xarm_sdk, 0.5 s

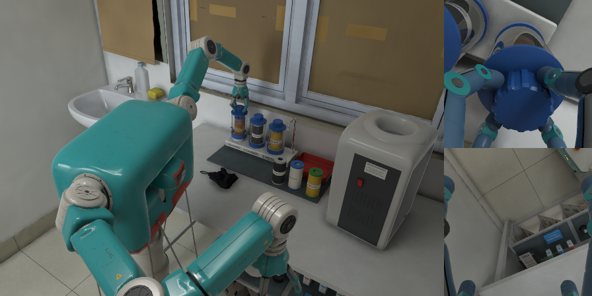R 478 -233 321, 0 0 -100, 0 100 0, 126, tips 0 -73 123, 72 0 123, 0 72 123, -72 0 123. L 109 801 214, 2 0 -100, -58 -81 -1, 41, tips 0 30 122, 25 0 122, 0 -24 122, -29 0 122. Base. Camera 549 -751 1020, -27 79 -54, 95 33 0
right.set_servo_cartesian([477.6, -232.8, 321.2, -180.0, -0.1, -180.0])
right.set_gripper_position(850)
right.move_thumb(0.0, -72.6, 123.2)
right.move_index(72.4, 0.0, 123.3)
right.move_middle(0.0, 72.4, 123.3)
right.move_ring(-72.4, 0.0, 123.3)
left.set_servo_cartesian([109.0, 801.1, 214.2, -179.3, -0.6, -35.5])
left.set_gripper_position(274)
left.move_thumb(0.0, 30.4, 122.3)
left.move_index(25.0, 0.0, 122.1)
left.move_middle(0.0, -23.7, 122.2)
left.move_ring(-28.6, 0.0, 122.5)
base.move(0.0, 0.0, 0.0)

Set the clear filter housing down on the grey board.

right.set_servo_cartesian([477.8, -233.1, 321.2, -180.0, -0.1, -180.0])
left.set_servo_cartesian([110.6, 801.0, 299.6, -179.3, -0.6, -49.6])
left.set_gripper_position(174)
left.move_thumb(0.0, 2.8, 108.8)
left.move_index(-10.2, 0.0, 100.0)
left.move_middle(-4.0, 12.3, 98.2)
left.move_ring(10.8, 0.0, 97.9)
base.move(0.2, 0.0, 0.0)
